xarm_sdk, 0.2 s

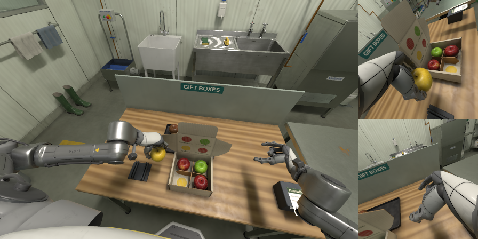R 518 -253 243, 36 67 -64, 88 -48 0, 50, tips 11 5 134, 16 97 135, 7 47 80, -11 43 71. L 427 200 190, -4 -3 -100, -73 69 0, 43, tips 12 -11 134, 17 -92 135, 7 -49 67, -11 -47 60. Camera 131 19 779, 66 17 -73, 24 -97 0
right.set_servo_cartesian([518.1, -253.2, 243.1, 179.9, -49.8, 61.7])
right.set_gripper_position(413)
right.move_thumb(11.2, 5.3, 133.9)
right.move_index(16.1, 96.7, 135.3)
right.move_middle(6.9, 47.2, 80.0)
right.move_ring(-10.9, 43.3, 71.4)
left.set_servo_cartesian([427.2, 200.5, 189.7, 179.8, -3.0, -133.5])
left.set_gripper_position(355)
left.move_thumb(12.1, -10.9, 134.2)
left.move_index(16.6, -92.3, 135.4)
left.move_middle(6.6, -48.7, 67.5)
left.move_ring(-10.9, -46.9, 60.3)

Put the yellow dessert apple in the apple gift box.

right.set_servo_cartesian([518.1, -253.3, 243.0, 179.8, -49.9, 61.8])
right.set_gripper_position(412)
right.move_thumb(11.1, 5.7, 133.9)
right.move_index(16.1, 96.9, 135.3)
right.move_middle(6.9, 47.2, 80.1)
right.move_ring(-10.9, 43.3, 71.5)
left.set_servo_cartesian([411.6, 146.7, 174.2, 182.2, -4.6, -132.0])
left.set_gripper_position(229)
left.move_thumb(12.0, -24.2, 133.0)
left.move_index(17.3, -79.8, 134.7)
left.move_middle(6.7, -48.5, 68.1)
left.move_ring(-10.9, -46.3, 60.4)
